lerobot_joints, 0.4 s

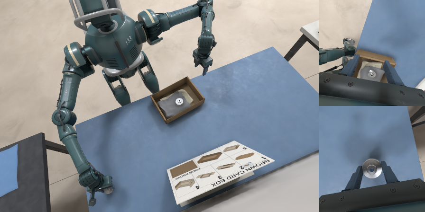R joints 82 34 -94 39 -92 66 17, 661 -392 829, 24 -5 -97, -19 -98 1, 48. L joints 103 85 -94 122 96 -97 -49, 344 368 965, 0 -1 -100, 100 6 0, 64. Torso joints 348. Base. Camera 810 -38 1776, -42 10 -90, 45 88 -11
{"right_j1.pos": 82.2, "right_j2.pos": 34.0, "right_j3.pos": -94.3, "right_j4.pos": 39.0, "right_j5.pos": -92.0, "right_j6.pos": 65.9, "right_j7.pos": 17.3, "right_grip.pos": 44, "left_j1.pos": 103.2, "left_j2.pos": 85.0, "left_j3.pos": -93.6, "left_j4.pos": 122.4, "left_j5.pos": 96.3, "left_j6.pos": -97.1, "left_j7.pos": -48.6, "left_grip.pos": 58, "t1.pos": 348.0, "forward.pos": 0.0, "left.pos": 0.0, "turn_left.pos": 0.0}

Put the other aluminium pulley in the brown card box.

{"right_j1.pos": 86.9, "right_j2.pos": 42.3, "right_j3.pos": -94.6, "right_j4.pos": 60.0, "right_j5.pos": -93.4, "right_j6.pos": 69.9, "right_j7.pos": 19.0, "right_grip.pos": 40, "left_j1.pos": 103.2, "left_j2.pos": 85.0, "left_j3.pos": -93.6, "left_j4.pos": 122.4, "left_j5.pos": 96.3, "left_j6.pos": -97.1, "left_j7.pos": -48.6, "left_grip.pos": 58, "t1.pos": 348.0, "forward.pos": 0.0, "left.pos": 0.0, "turn_left.pos": 0.0}
